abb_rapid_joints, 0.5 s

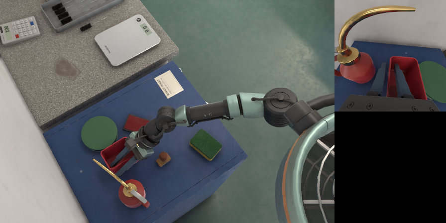R joints -6 75 -97 54 -61 35 -51, 503 490 62, 0 76 -64, 100 0 0, 23. Torso joints 611. Camera 235 485 1020, 33 -22 -92, -55 -83 0
MoveAbsJ [-6.4,74.6,-96.8,54.1,-60.8,35.4,-51.1], vmax, fine, tool0;
g_MoveTo 23.2;
Set_torso [611.1];

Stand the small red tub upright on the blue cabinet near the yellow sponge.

MoveAbsJ [-6.4,74.7,-96.8,54.1,-60.8,35.4,-50.9], vmax, fine, tool0;
g_MoveTo 11.2;
